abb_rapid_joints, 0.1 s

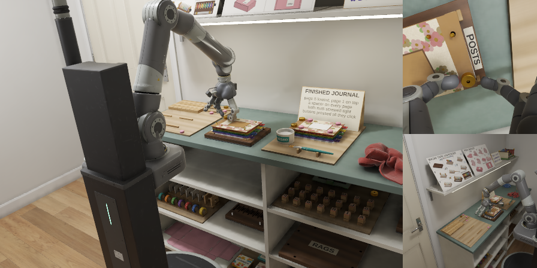R joints -2 18 -4 111 -10 59 -92, 552 -2 882, 2 6 -100, 34 94 6, 37, tips 0 -31 157, 30 125 156, 0 29 160, -30 125 156. Torso joints 632. Base. Camera -722 -909 1435, 71 60 -37, 61 -79 -11
MoveAbsJ [-1.7,17.9,-4.5,111.0,-9.6,58.8,-92.4], vmax, fine, tool0;
g_MoveTo 36.9;
Set_thumb [0.0,-31.3,157.5];
Set_index [30.3,125.3,156.5];
Set_middle [0.0,28.9,159.7];
Set_ring [-30.3,125.2,156.3];
Set_torso [632.0];
Set_base [0.0,0.0,0.0];

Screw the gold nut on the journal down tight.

g_MoveTo 34.6;
Set_thumb [0.0,-28.7,157.5];
Set_index [30.3,125.6,156.3];
Set_middle [0.0,26.9,159.7];
Set_ring [-30.3,125.1,156.4];
